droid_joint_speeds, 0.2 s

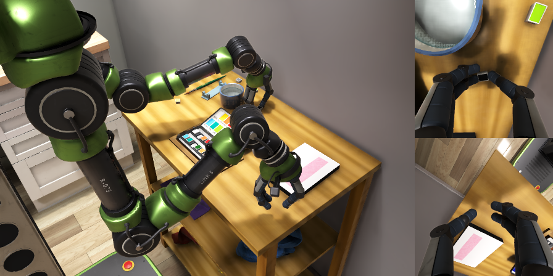R joints 19 0 133 -19 -97 -158, 424 -378 62, 0 0 -100, -65 76 0, 25, tips 0 -21 145, 12 21 147, -12 20 147. L joints -23 38 69 -12 -67 -162, 706 -16 16, 1 0 -100, 100 -9 1, 14, tips 0 15 145, 12 -15 146, -12 -16 146. Torso joints 563. Base. Camera -32 -770 771, 43 63 -65, 79 -61 -6

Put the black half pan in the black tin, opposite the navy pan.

[0.00, 0.00, 0.00, 0.00, 0.00, 0.00, 0.80, 0.000, 0.000, 0.000, 0.000, 0.000, 0.000, 0.000, 0.000, 0.000, 0.00, 0.01, 0.07, 0.00, -0.08, -0.01, 1.00, 0.000, -0.006, 0.004, 0.000, 0.000, 0.000, 0.000, 0.005, 0.004, 0.000, 0.000, 0.000, 0.00]
